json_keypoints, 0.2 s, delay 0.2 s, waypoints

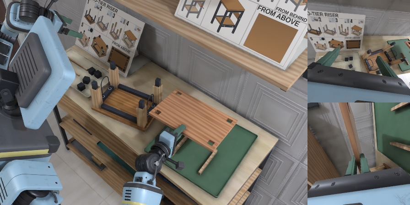R 643 -259 200, 93 36 -12, -11 -4 -99, 12. L 489 342 351, 76 1 -65, 0 -100 -1, 110. Base. Camera 157 -818 1158, 36 56 -74, 85 -53 1
{"right": {"points": [532.0, -301.5, 214.7, 645.0, -258.1, 215.7, 641.4, -259.5, 184.1]}, "left": {"points": [397.0, 341.0, 428.3, 488.3, 276.7, 349.8, 488.9, 406.7, 351.6]}, "base": [0.0, 0.0, 0.000]}

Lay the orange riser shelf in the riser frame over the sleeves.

{"right": {"points": [498.9, -203.2, 230.9, 611.0, -159.1, 229.0, 608.9, -159.9, 207.7]}, "left": {"points": [396.9, 340.9, 428.1, 488.7, 276.1, 350.7, 488.8, 406.1, 351.1]}, "base": [0.3, 0.5, 0.000]}
